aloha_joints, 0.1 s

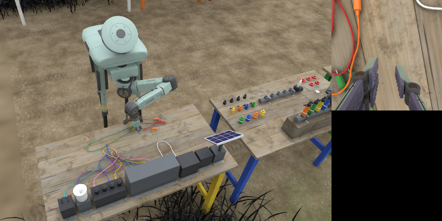R joints -58 112 76 129 -113 -98 -150, 563 -22 911, -2 21 -98, 97 -21 -6, 26. Torso joints 598. Base. Camera 1754 -492 2399, -62 35 -71, 42 90 7
[-1.007, 1.953, 1.332, 2.251, -1.967, -1.718, -2.624, 0.21, 0.598, 0.000, 0.000, 0.000]

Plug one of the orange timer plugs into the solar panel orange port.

[-1.006, 1.953, 1.332, 2.251, -1.967, -1.718, -2.624, 0.21, 0.598, -0.011, 0.036, 0.000]
